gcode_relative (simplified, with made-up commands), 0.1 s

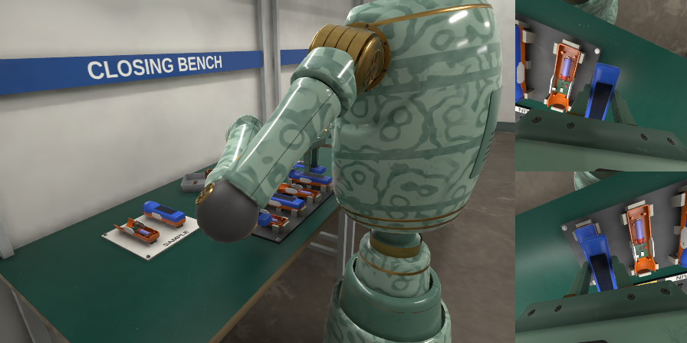R 316 -139 86, 1 0 -100, 7 100 0, 37. L 296 230 78, 0 -1 -100, -14 99 -1, 37. Base. Camera -137 771 452, 56 -75 -35, -81 -58 -5

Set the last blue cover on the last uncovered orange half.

T1 G91 G1 X-2.9 Y21.9 Z-1.3 A-0.5 B-0.2 C0.8 S31.0
T2 G91 G1 X0.8 Y-16.3 Z0.1 A0.3 B0.0 C-1.9 S31.0
